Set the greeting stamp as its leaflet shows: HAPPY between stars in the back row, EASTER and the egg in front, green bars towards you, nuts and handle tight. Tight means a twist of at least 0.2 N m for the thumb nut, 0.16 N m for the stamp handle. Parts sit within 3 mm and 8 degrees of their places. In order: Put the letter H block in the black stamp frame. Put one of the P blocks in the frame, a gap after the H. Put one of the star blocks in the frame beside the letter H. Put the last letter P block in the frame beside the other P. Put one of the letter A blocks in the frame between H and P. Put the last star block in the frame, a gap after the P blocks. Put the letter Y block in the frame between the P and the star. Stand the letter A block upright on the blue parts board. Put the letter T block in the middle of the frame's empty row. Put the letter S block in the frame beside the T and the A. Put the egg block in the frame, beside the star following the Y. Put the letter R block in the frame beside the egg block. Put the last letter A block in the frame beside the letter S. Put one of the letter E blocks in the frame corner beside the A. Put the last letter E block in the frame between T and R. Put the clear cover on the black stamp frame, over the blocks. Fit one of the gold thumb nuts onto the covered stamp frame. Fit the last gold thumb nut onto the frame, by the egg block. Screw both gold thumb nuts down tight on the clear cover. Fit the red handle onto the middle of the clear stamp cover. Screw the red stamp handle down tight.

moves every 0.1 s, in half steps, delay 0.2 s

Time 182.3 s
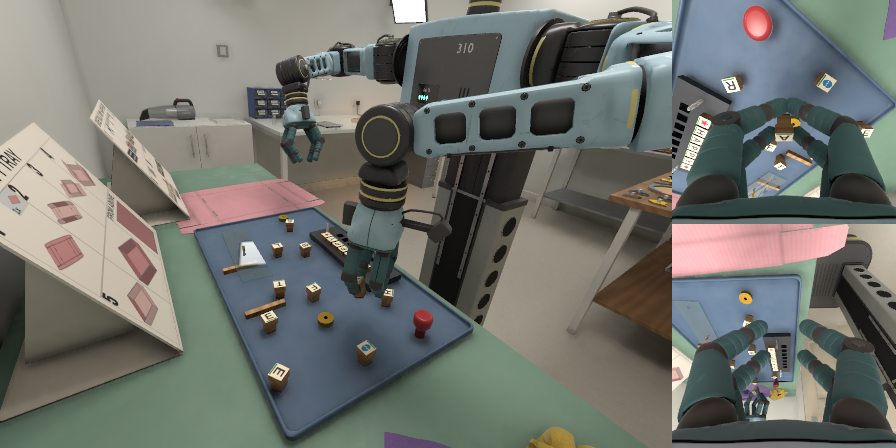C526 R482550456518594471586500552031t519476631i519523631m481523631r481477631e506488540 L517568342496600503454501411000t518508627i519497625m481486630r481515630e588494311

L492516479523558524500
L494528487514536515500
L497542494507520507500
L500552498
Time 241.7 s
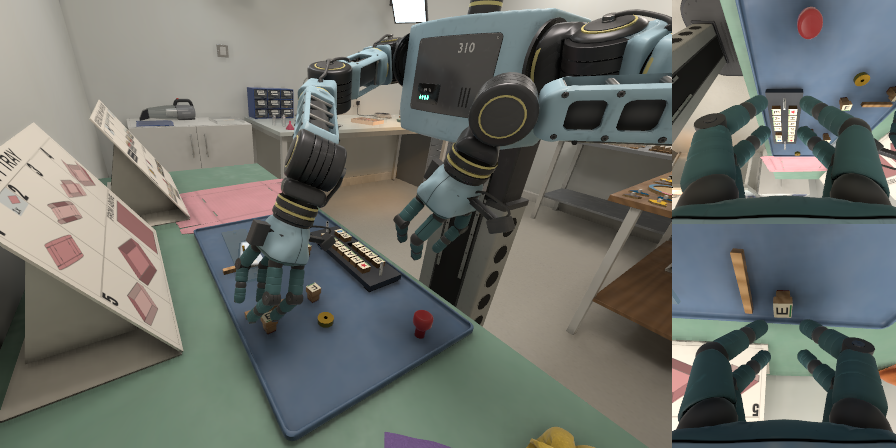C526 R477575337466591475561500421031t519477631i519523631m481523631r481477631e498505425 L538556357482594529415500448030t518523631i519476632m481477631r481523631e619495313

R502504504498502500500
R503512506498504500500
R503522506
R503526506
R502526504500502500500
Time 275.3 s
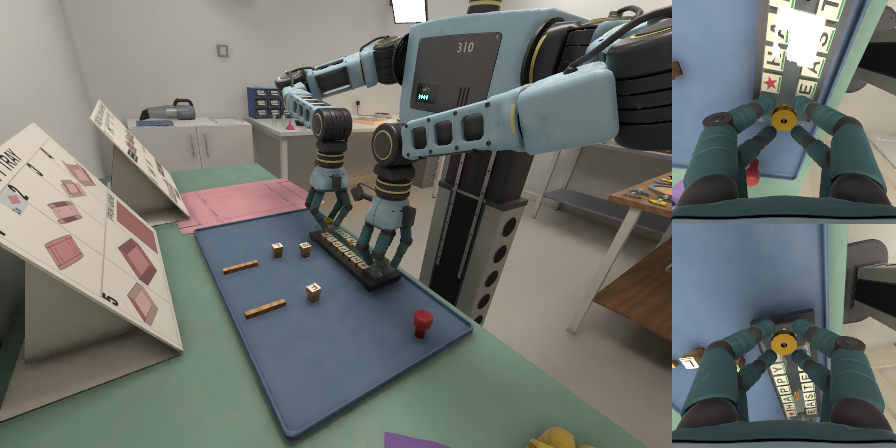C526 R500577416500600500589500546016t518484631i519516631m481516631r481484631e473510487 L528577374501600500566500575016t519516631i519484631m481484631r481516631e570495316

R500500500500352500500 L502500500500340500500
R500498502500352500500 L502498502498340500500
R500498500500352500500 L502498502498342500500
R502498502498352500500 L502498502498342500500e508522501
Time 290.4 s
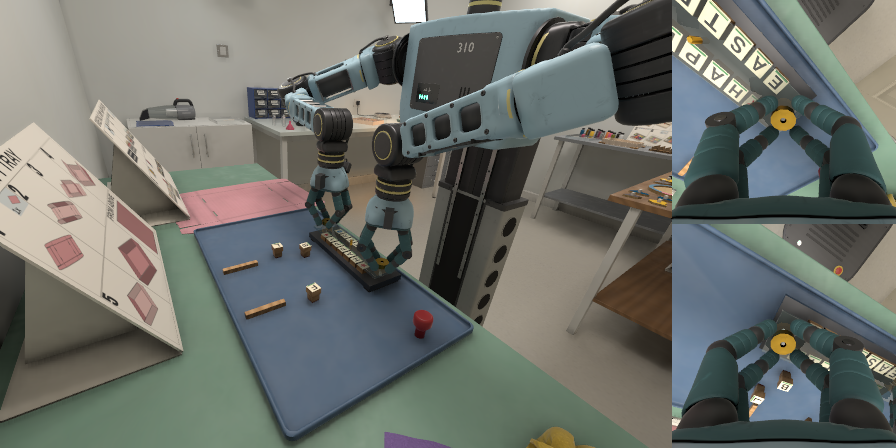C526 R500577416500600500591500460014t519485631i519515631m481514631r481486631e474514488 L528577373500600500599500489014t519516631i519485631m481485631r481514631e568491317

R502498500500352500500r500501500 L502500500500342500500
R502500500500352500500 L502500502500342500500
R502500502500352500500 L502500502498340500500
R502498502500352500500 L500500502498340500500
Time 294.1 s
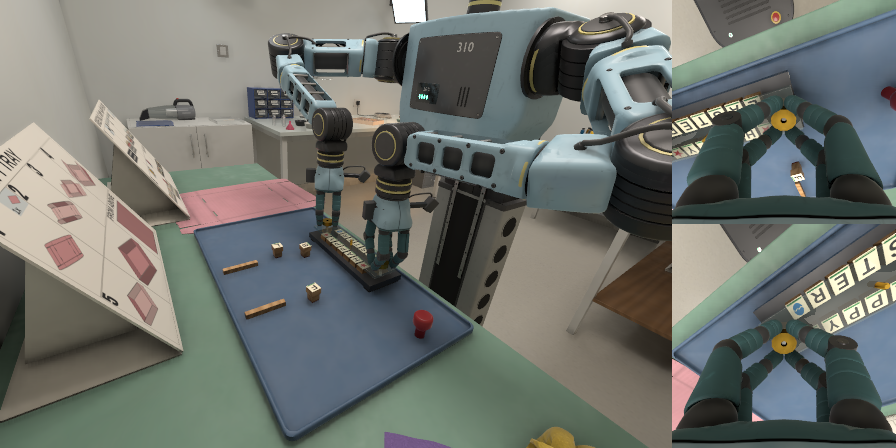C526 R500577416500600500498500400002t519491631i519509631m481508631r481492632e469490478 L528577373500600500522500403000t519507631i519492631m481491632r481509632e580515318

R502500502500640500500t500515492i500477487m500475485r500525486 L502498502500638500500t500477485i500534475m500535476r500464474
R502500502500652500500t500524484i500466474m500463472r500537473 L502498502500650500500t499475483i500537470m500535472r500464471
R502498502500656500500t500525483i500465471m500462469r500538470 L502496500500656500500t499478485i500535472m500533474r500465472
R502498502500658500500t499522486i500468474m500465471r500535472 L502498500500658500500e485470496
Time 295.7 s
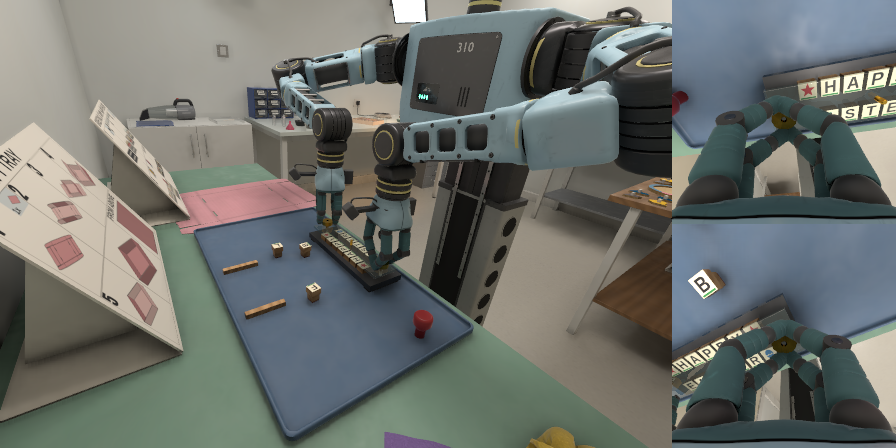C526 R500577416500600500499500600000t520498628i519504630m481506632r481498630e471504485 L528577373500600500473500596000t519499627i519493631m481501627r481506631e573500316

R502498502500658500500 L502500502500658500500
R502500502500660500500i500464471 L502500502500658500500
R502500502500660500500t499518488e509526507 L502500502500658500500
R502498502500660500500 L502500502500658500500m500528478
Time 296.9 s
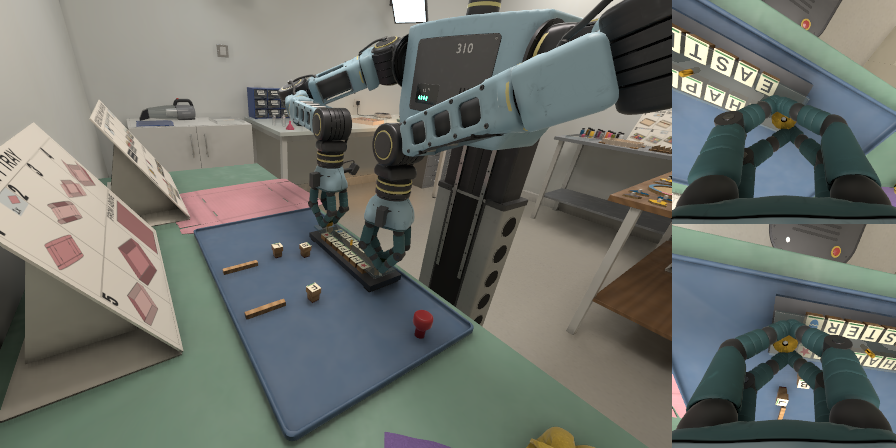C526 R500577417500600500565500424000t520500627i519507632m481507632r481500629e475516488 L528577373500600500583500445000t519498626i519491632m481502626r481508632e567488317

R502498500t499518489i500462469m500460467r500532473 L502500502
hold
Ri500462470m500460468r500532474 Lt499483489i500539469m500527478r500460468
R502498500498496500500t499510494i500471479m500468478r500523483 L502500502500496500500t499490494i500531479m500519487r500469478
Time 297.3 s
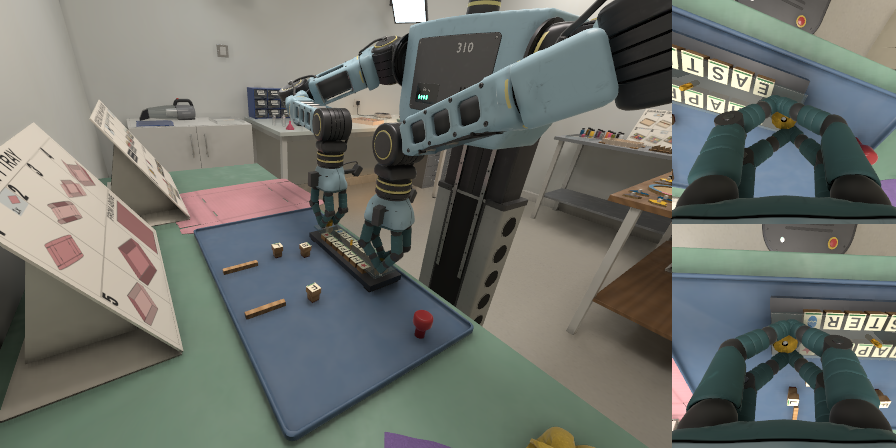C526 R500577417500600501558500418000t520500627i519507632m481508633r481500629e475516488 L528577373500600500578500438000t519498626i519491632m481502626r481508632e567488317

R502498500498490500500t499496501i500490493m500489492r500503496 L502500502500490500500t499505501i500511492m500500499r500489492
R502500500498476500500t499486504i500506499m500505498r500487502 L502500502500478500500t500516504i500495498m500485504r500505498
R502500500500460500500t499485504i500508499m500507498r500486502 L502500500500460500500t500517505i500492500m500483505r500508500
R502500502500426500500m500507500 L502500500500422500500t500515505m500483505
R502498502500394500500t500494502i500506501r500491502 L502500502500386500500t500508502i500493501m500485504r500507501
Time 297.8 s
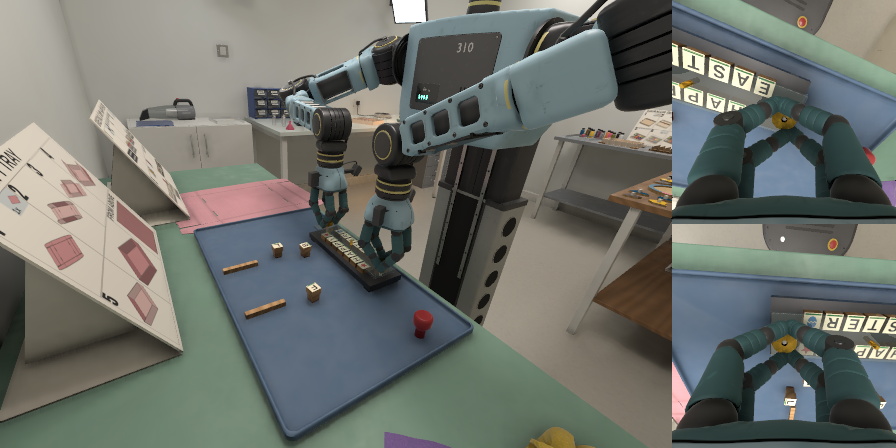C526 R500577416500600500562500421000t519496627i519508631m481509631r481497628e475516488 L528577374500600500581500441000t519501626i519493630m481500626r481508630e567488317

R502498502500370500500t500498501r500496501 L502500502500360500500t500502500i500497500r500503500
R502498500500358502500i500501500r500499500e489474489 L502498500500348500500i500499500m500498501r500501500
R502500502500354502500 L502500500500344500500t500499500m500501500
R502500500500352500500t500501500 L502500500500342500500m500503500
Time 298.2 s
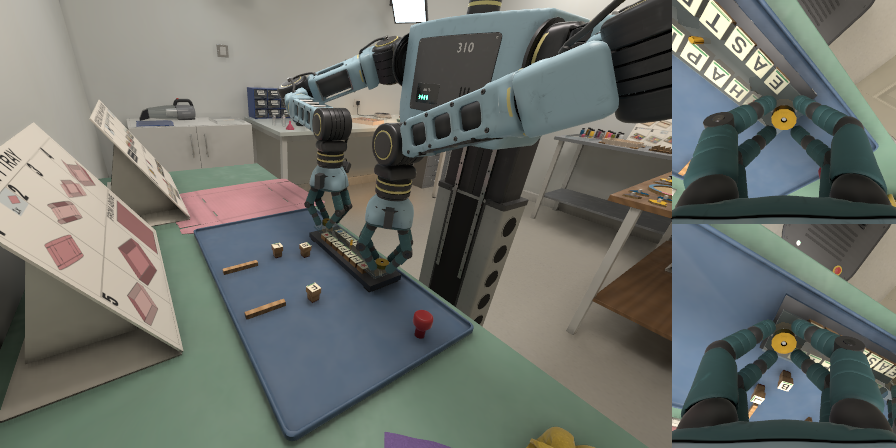C526 R500577416500600500591500459016t519484631i519516631m481515631r481484631e474514488 L528577374500600500599500489016t519517631i519484631m481483631r481516631e568491317

R502500500500352500500 L502500500500342500500
R500498502500352500500e489470489 L502500500500342500500e512522499
R500498502500352500500 L500498502500342500500
R500498502500352500500 L500498502500340500500
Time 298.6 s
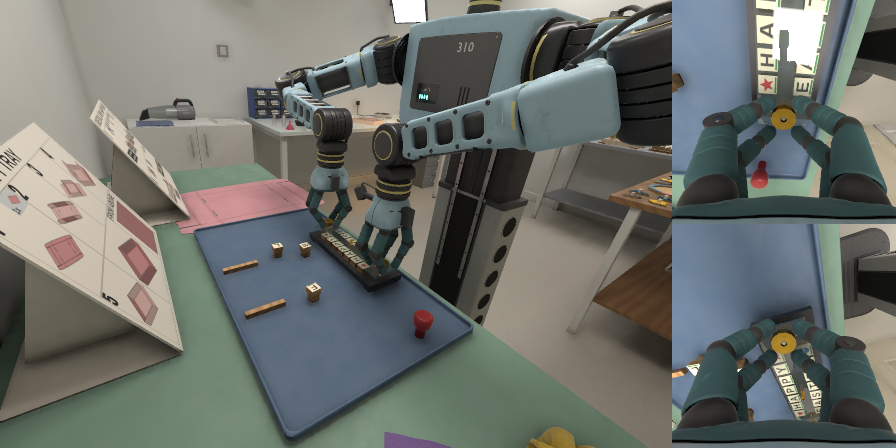C526 R500577416500600500593500537015t519484631i519516631m481515631r481485631e473510487 L528577373500600500573500568015t519516631i519484631m481484631r481516631e570495316

R502498500500352500500 L502498502498340500500
R502500500500352500500 L502500502498340500500
R502500500500352500500 L502500500498342500500e508522501
R500498502500352500500 L502500500500342500500
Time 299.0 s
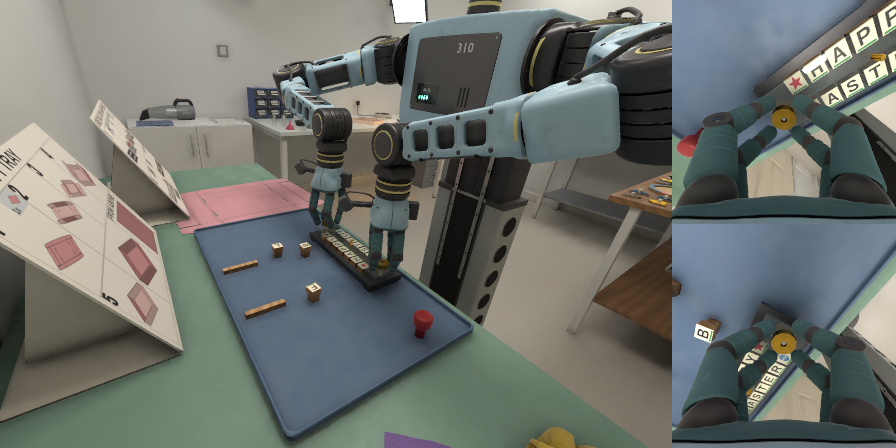C526 R500577416500600500537500593015t519485631i519516631m481515631r481485631e471506485 L528577373500600500495500600015t519516631i519484631m481485631r481516631e572499316

R502498502500352500500e493470491 L502500500500342500500
R502498502498352500500 L502500502500340500500
R502500502500352500500 L502500502500340500500
R502500502500352500500 L502500502500340500500
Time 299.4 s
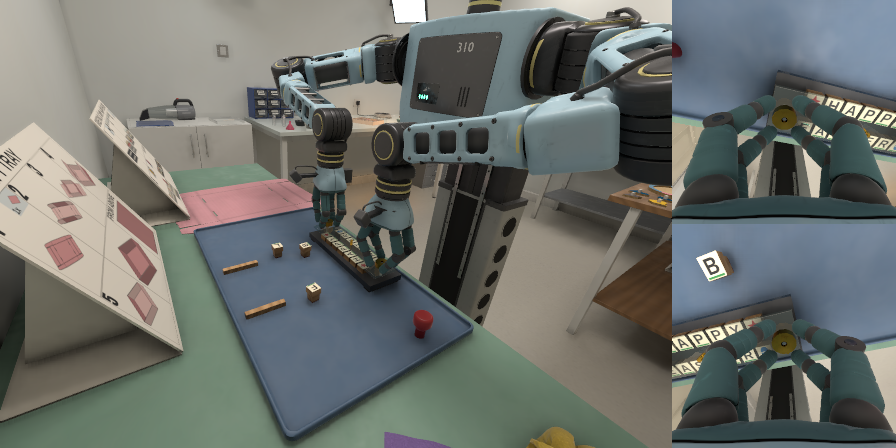C526 R500577416500600500458500591015t519485631i519516631m481515631r481485631e470502484 L528577373500600500421500561015t519516631i519484631m481485631r481516631e574502316

R500498500500352500500 L502500502500342500500e510524503
R502498500500352500500 L502500500498342500500
R500498502500352500500 L500498500498342500500
R500500502500352500500e497474488 L502498502500342500500
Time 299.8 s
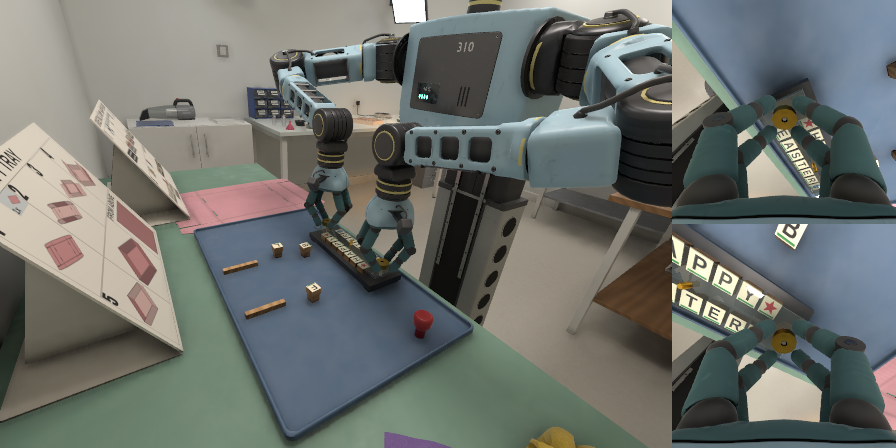C526 R500577416500600500405500532015t519485631i519516631m481515631r481485631e470498482 L528577373500600501402500479015t519516631i519484631m481485631r481516631e576507316

R500500502500352500500 L502500502500340500500
R502500502500352500500 L502500502500344500500
R502498502500352500500 L500500500500356500500e509522505
R502498500500354500500 L500500502500376500500
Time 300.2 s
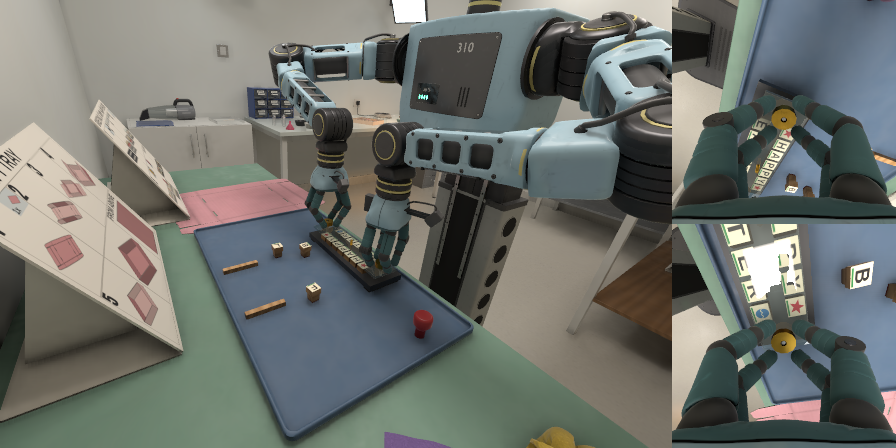C526 R500577416500600500411500453015t519485631i519516631m481515631r481485631e469494480 L528577373500600500453500412015t519516631i519484631m481485631r481516631e578511317

R500498500500366500500 L500500502500414500500
R500500502500384500500
R502500502500420500500
L502498500
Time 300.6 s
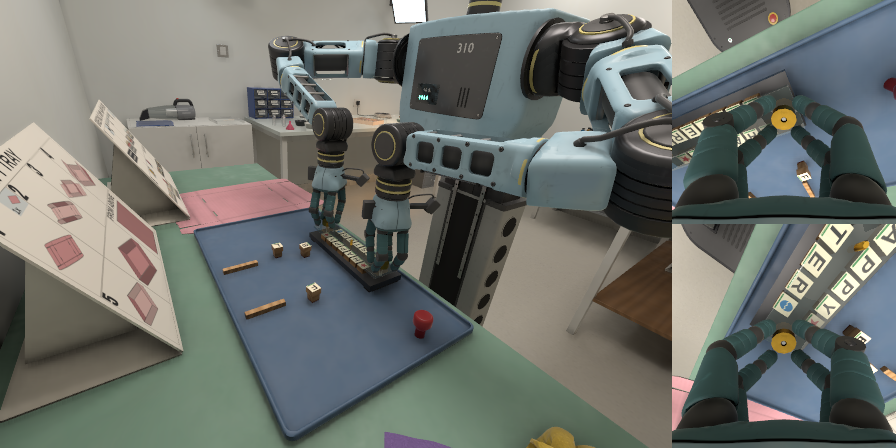C526 R500577416500600500471500404015t519485631i519516631m481515631r481485631e469491479 L528577373500600500521500402015t519516631i519484631m481485631r481516631e579515318

hold
hold
hold
hold
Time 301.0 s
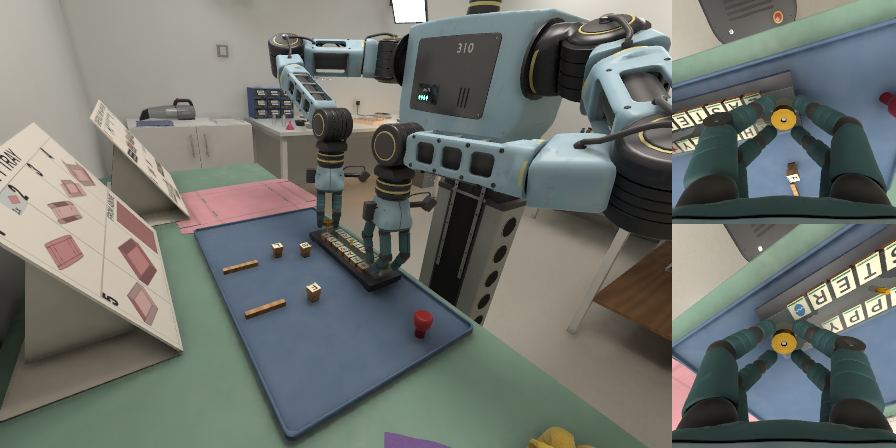C526 R500577416500600499505499400015t519485631i519516631m481515631r481485631e469490478 L528577373500600500530500404015t519516631i519484631m481485631r481516631e580515318

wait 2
R500498500500502500500t500506500i500496500m500495500r500504500 Lt500495500i500505500m500506500r500495500
R500498500500504500500 L502500502500504500500
R500500500500508500500t500506500i500496500m500494500r500504500 L502500502500508500500i500505500m500506500r500495500
R502500502500516500500t500506499i500496500m500494499r500504500 L502500502500516500500t500495500i500505500m500506500r500494500
R502500502500526500500t500506499i500496500m500494499r500504500e501498494 L500500502500526500500t500495500i500505500m500506500r500495500
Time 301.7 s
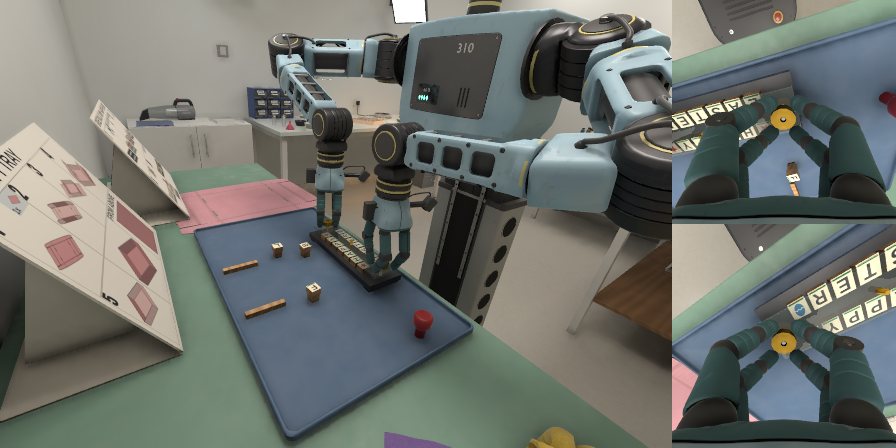C526 R500577416500600500505500400009t519489631i519514631m481513631r481487631e469490478 L528577373500600500529500404009t519512631i519487631m481488631r481513631e580515318

R502498502500542500500t500505500i500496500m500495500r500504500 L500498502500542500500t500495500i500505500r500494500
R502498500500576500500i500496500m500496500r500504500 L502498500500576500500t500496500i500503500m500504499r500499500
R502500500500608500500t500501500i500495500r500505500 L502500500500612502500t500492496i500514493m500515492r500485493
R500500502500632500500t500502499i500497500m500498499r500501500 L502500500500636502500t499483491i500526485m500527484r500473484
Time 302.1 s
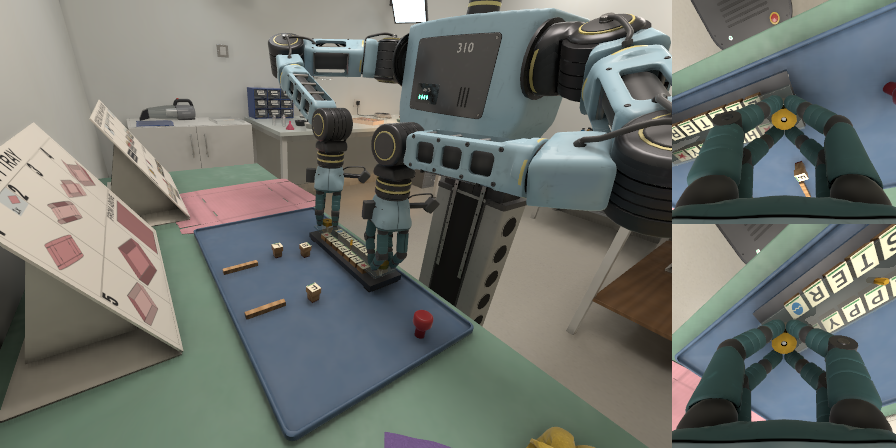C526 R500577416500600500492500400000t519494631i519509631m481508631r481491631e469490478 L528577373500600500517500401000t519507631i519491631m481493632r481508632e579514318

R500500502500644500500t500512493i500485492m500483491r500515492 L502500502500648500500t499478486i500535475m500535474r500464474e485470494
R502500502500650500500t500522487i500472481m500469480r500529481 L502498500498652500500t499477484i500536472m500534472r500465472
R502498500500650500500t500528481i500463471m500461469r500536471 L502498500498654500500t500478485i500536472m500535471r500464471
R502498502500650500500t499525483i500466472m500465471r500533473 L502498500500656500500
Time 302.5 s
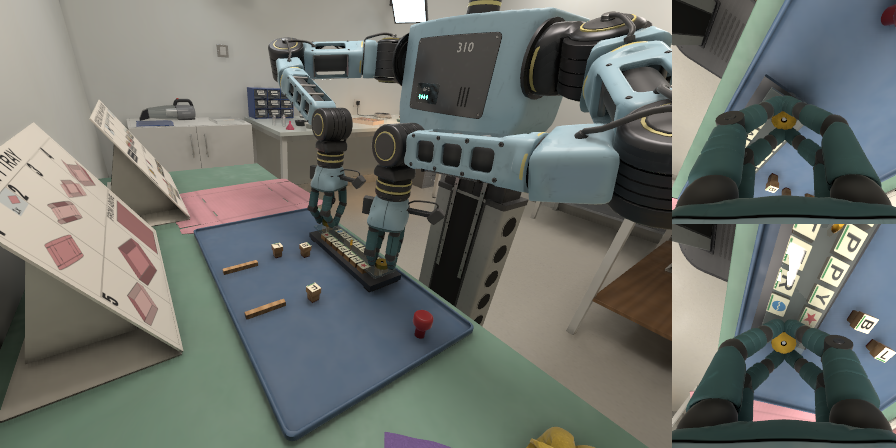C526 R500577416500600500434500425000t519494631i519507631m481507631r481494631e469493480 L528577373500600500453500412000t519502629i519495630m481498630r481504630e578511317

R502498502500650500500e503518508 L502498502500656500500i500536471
R502498500500652502500 L502498502500656500500r500463470
R502498500500652502500r500532474 L502498500500656500500
R500498500500652502500 L502498500500656500500e486470498
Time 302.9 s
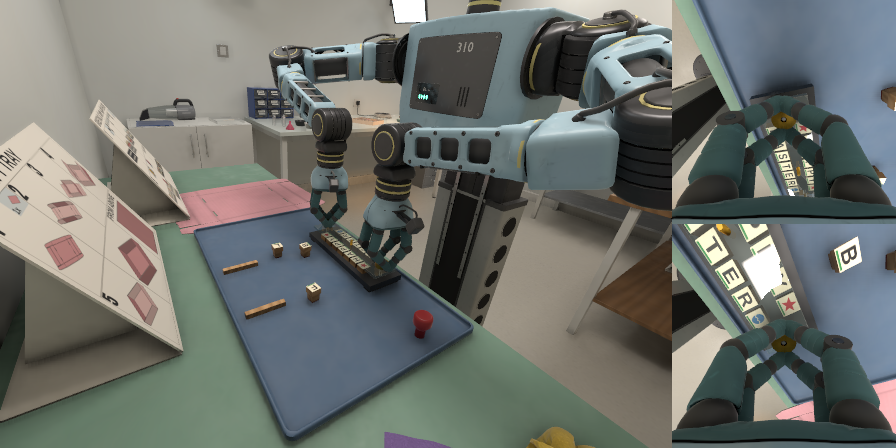C526 R500577416501600500400501496000t520497630i519505630m481504630r481497629e469497481 L528577373500600500403500477000t520501628i519494631m481499629r481505631e576507316

R500498502500650500500 L502498500500654500500
R500498502500650500500t499523484i500466473r500530476 L502498500500654500500t499482488
R500500502500650500500m500463469r500529477 L502498500500654500500r500461468
R502500502500652502500 L502500500500656500500i500538469
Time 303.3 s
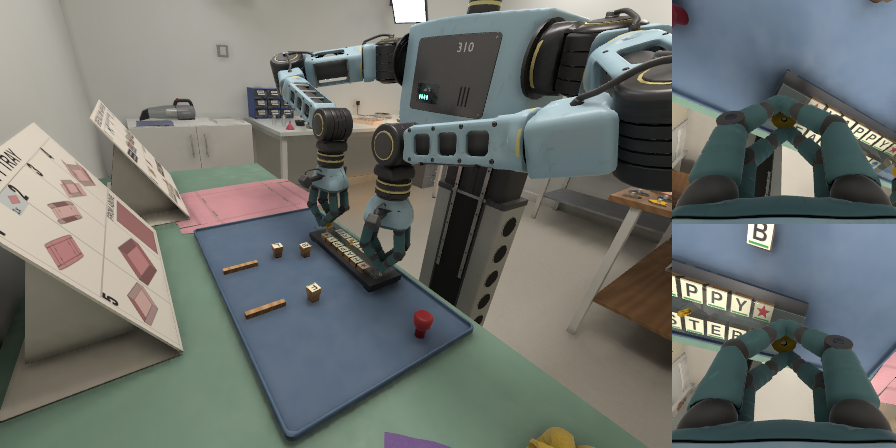C526 R500577416500600500430500571000t519498629i519505630m481505631r481500627e470500483 L528577373500600500418500558000t520499627i519494631m481499629r481506632e574503316

R502500502500652502500i500465472e505522507 L502500500500656500500e488472501
R502500500500652502500t499524484 L502500500500656500500
R502502500500650500500 L500498500500656500500
R500502498500650500500t499522485 L500498500500654500500
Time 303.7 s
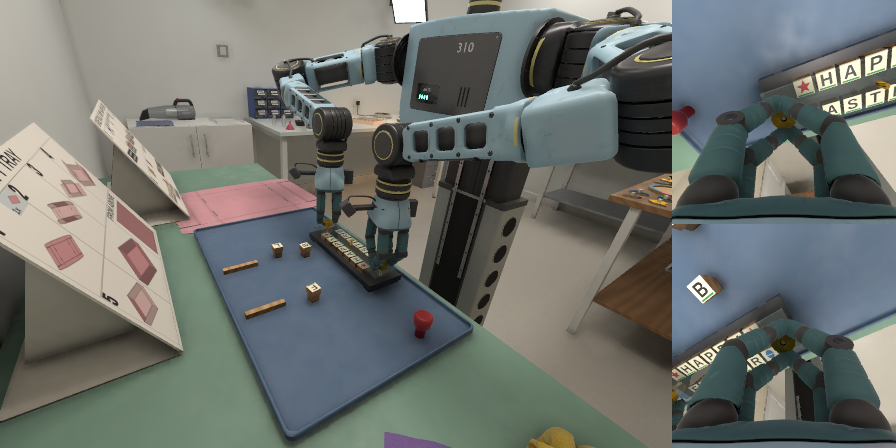C526 R500577417500600500505500600000t519499629i519505630m481506632r481501627e471504485 L528577373500600500489500599000t520499627i519493632m481499629r481508632e572499316

R500502500500650500500 L500498500500654500500
R500502500500652500500e507522507 L500500502500656500500
R500502500500650500500 L500500502500654500500
R500502500500638500500 L500500502500642500500e487476506
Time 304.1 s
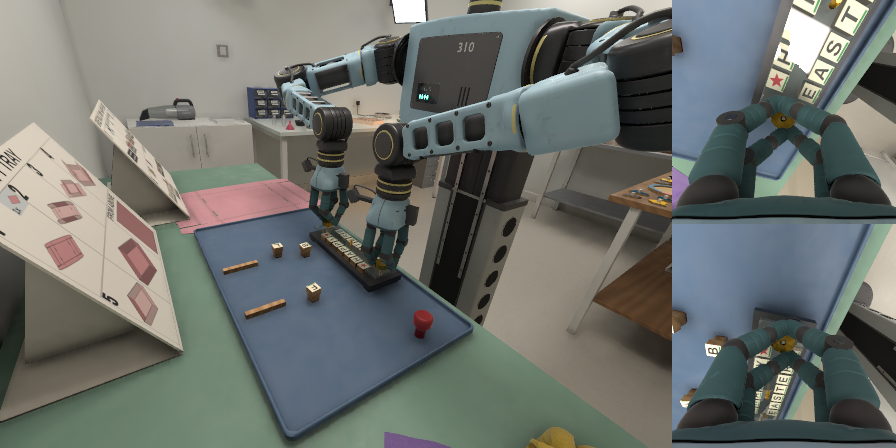C526 R500577417500600500576500565000t519501628i519506630m481506631r481501626e472508486 L528577373500600500567500574000t520498627i519493632m481499629r481508632e570495316

R500502502500618500500 L500498502500622500500
R500502502500580500500i500463470 L500498502500584498500r500459467
R502502502500546500500t499519487 L500498504500548498500m500532473
Rt500520487r500527479 Lt499485491i500538471m500529476r500461470
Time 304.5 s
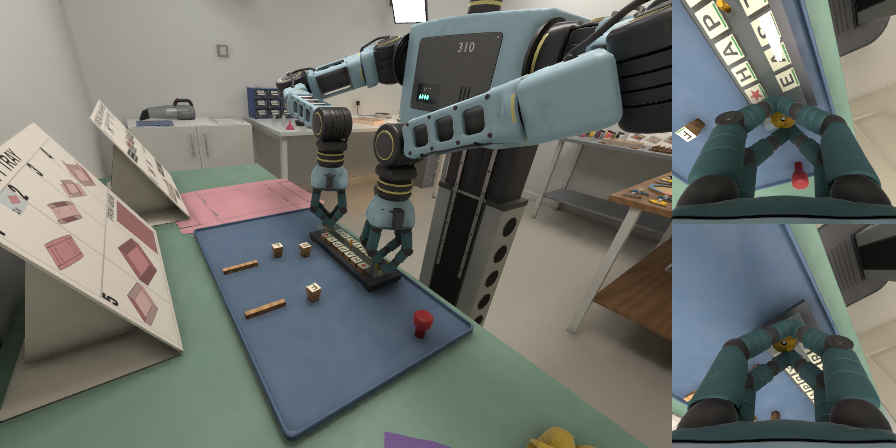C526 R500577416500600500600500494000t519502627i519508632m481507632r481501626e473511487 L528577373499600500600501505000t520498626i519491632m481501629r481509633e569491317

Lt499485490i500539469m500530475r500460468
R500502502 Lt499483489i500541467m500531473r500458466
Lm500531474
Rt499518488i500462470r500527479 Lt499484490i500540469m500530475r500459468
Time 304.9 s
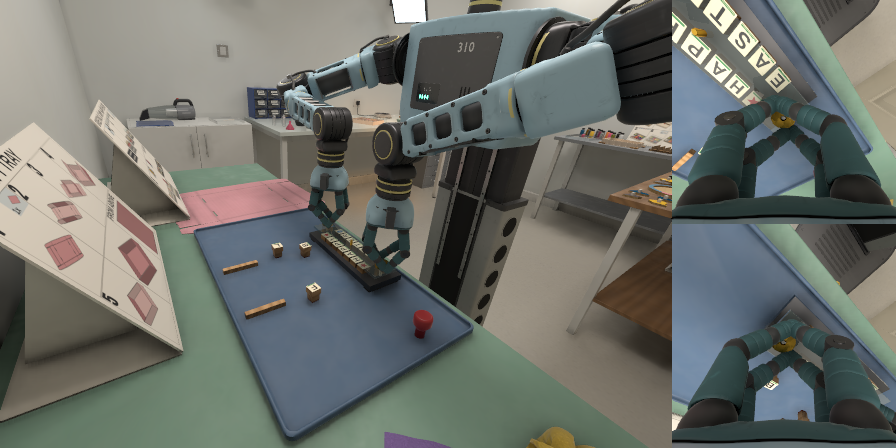C526 R500577416500600500597500474000t519503627i519508631m481506632r481501626e474512487 L528577373500600500599500485000t520498626i519491632m481501628r481509633e568490317

Rt499508494i500472480m500471479r500516488 Lt499493495i500530479m500519485r500469478
Rt499488502i500495494m500496493r500494500 Lt499512503i500506494m500495499r500494493
Rt500479504i500513499m500516499r500476504 Lt499522505i500487498m500476503r500513498
R500500502t500475505i500515499m500518499r500475505 Lt499523505i500484499m500474504r500515499
Rt500477505i500514501m500515501r500477505 Lt499518503i500484500m500476505
Rt500488502 Lt500509501m500485502
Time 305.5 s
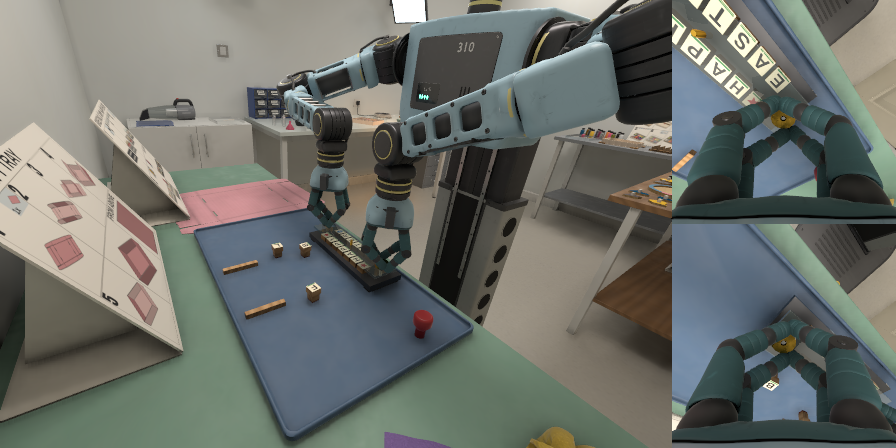C526 R500577416500600500597500474000t519496627i519510630m481510630r481497626e474513487 L528577373500600500599500484000t519506628i519491631m481499626r481511631e568490317

Rt500496500r500495501 L502500500i500496500m500494500r500503500
R502498500500496502500 L502500500500496502500m500499500
R502498500498480502500 L502500500500482500500
R502498498494458501500 L502498500500460500500
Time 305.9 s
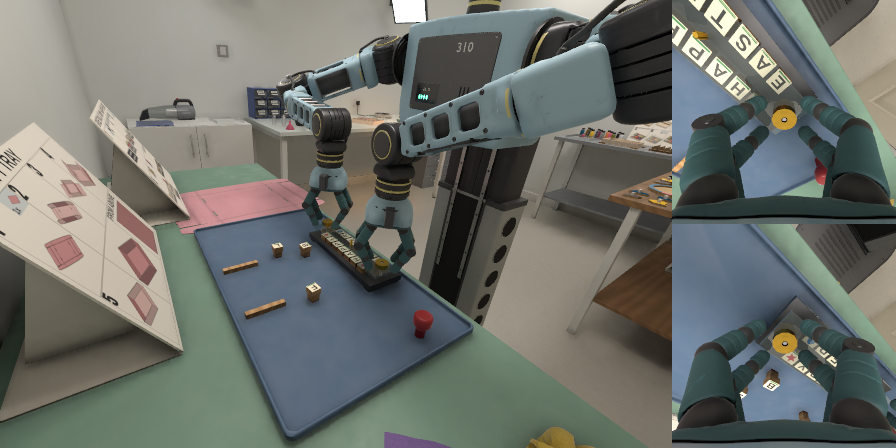C526 R500577416500600500597500474033t519475631i519524631m481524631r481475631e474513488 L528577374500600500599500484032t519524631i519475631m481475631r481524631e568490317

R504500496490422499500 L502498500500426500500
R505498493486390498500 L502498502500396500500
R509498491481368496500e494476517 L502498502500374500500
R513496492479356492500e494474515 L502498500500364500500e510516499
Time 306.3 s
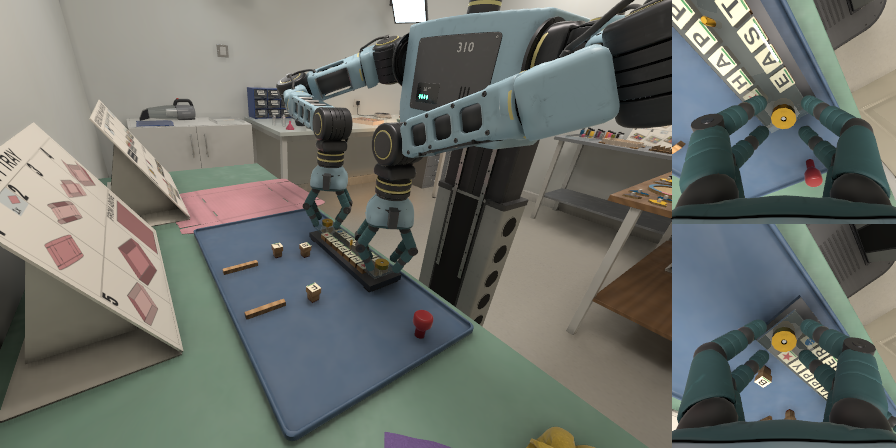C526 R500577416500600498600500493033t519475631i519524631m481524631r481475631e473512488 L528577373500600500600500503033t519524631i519475631m481476631r481524631e569491317

R518496496481354490500e495478511 L500500500500360500500
R518494500484356488500e494480505 L502500500500358500500
R515494504488378487500e496484496 L502500502500358500500
R511496505493406489500 L502500502500358500500
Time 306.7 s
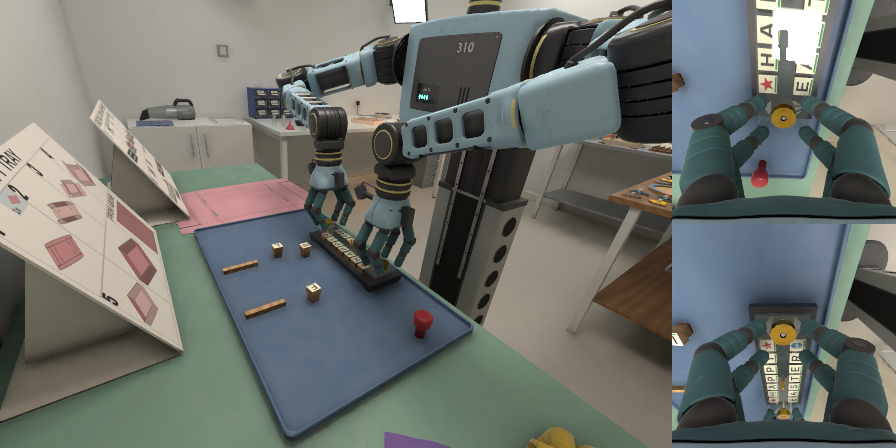C526 R502577415509599491578499563033t519475631i519524631m481524631r481475631e473508490 L528577373500600500574500567033t519524631i519475631m481476631r481524631e570494316

R509498505495442493500 L502500502498358500500
L502500500498358500500
L502498500498358500500
L502498500500358500500
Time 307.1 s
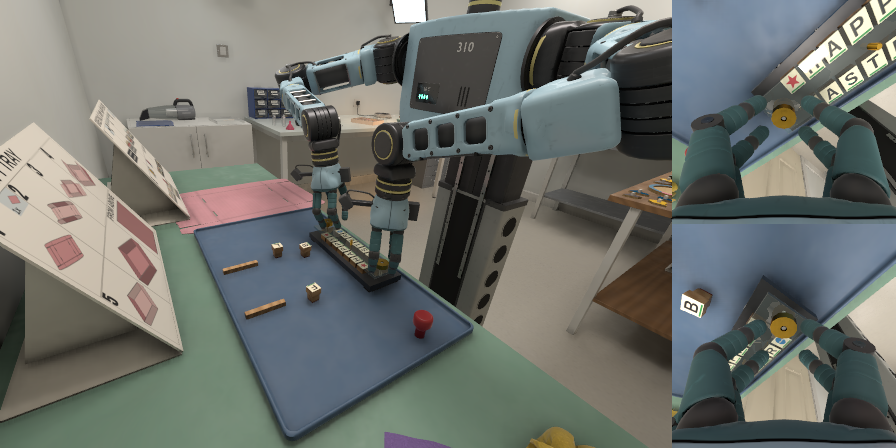C526 R504576415519598494531500595033t519475631i519524631m481524631r481475631e472506490 L528577373500600500506500600033t519524631i519475631m481476631r481524631e572498316

L500500502500358502500
L500500502500358500500e508522501
L500500504502358500500
L500500504504358500500
